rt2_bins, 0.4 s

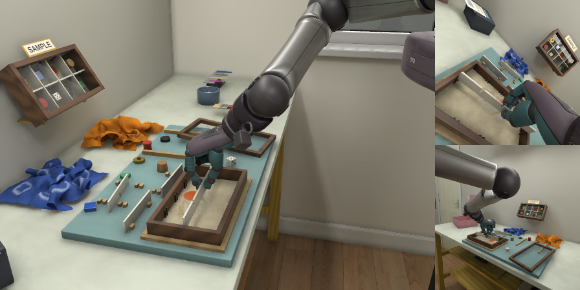R 527 -106 889, 1 -14 -99, 93 -35 6, 0, tips 14 40 124, 23 54 125, 7 54 126, -10 43 56, -22 42 51. Base. Camera 603 631 1309, -13 -90 -41, -99 14 -1

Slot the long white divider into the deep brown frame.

0 127 128 128 128 129 129 255 128 128 128 128 128 128 128 128 128 128 128 128 128 128 128 128 128 128
